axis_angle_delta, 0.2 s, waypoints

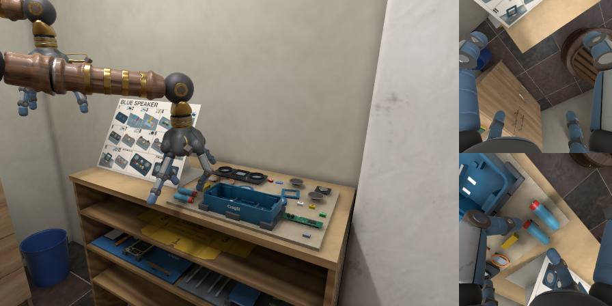R 613 -166 51, 7 -1 -100, 21 98 0, 68, tips 0 -44 176, 146 0 157, 0 44 177, -146 0 158. L 610 297 262, 0 0 -100, 0 -100 0, 195, tips 0 110 179, 110 0 179, 0 -110 179, -110 0 179. Camera -52 -509 373, 91 29 -29, 30 -95 1

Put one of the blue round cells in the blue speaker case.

right position: -0.1 0.0 -1.1; rotation: 0.47 -0.72 -0.50 0.1; gripper: 6.8; thumb: 0.0 0.0 0.0; index: 0.0 0.0 0.0; middle: 0.0 0.0 -0.1; ring: 0.0 0.0 0.0
left position: 0.0 0.0 0.0; rotation: 0.76 -0.65 0.00 0.1
